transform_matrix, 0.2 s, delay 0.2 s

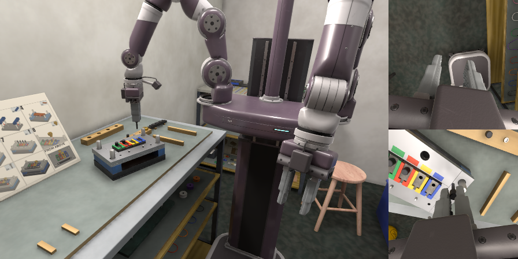R 188 -457 163, -2 0 -100, -89 -46 1, 11. L 423 134 149, 21 -6 -98, -32 -95 -1, 36. Base. Camera 880 113 462, -84 -39 -36, -43 90 3
right matrix: 0.464 -0.886 -0.016 0.188 -0.886 -0.464 0.004 -0.457 -0.011 0.012 -1.000 0.163; gripper: 0.011
left matrix: 0.925 -0.316 0.211 0.423 -0.309 -0.949 -0.063 0.134 0.220 -0.007 -0.976 0.149; gripper: 0.036
base: 0.000 0.000 0.000

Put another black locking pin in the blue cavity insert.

right matrix: 0.441 -0.897 0.000 0.222 -0.897 -0.441 0.009 -0.431 -0.009 -0.004 -1.000 0.151; gripper: 0.007
left matrix: 0.925 -0.316 0.210 0.424 -0.310 -0.949 -0.064 0.134 0.219 -0.006 -0.976 0.148
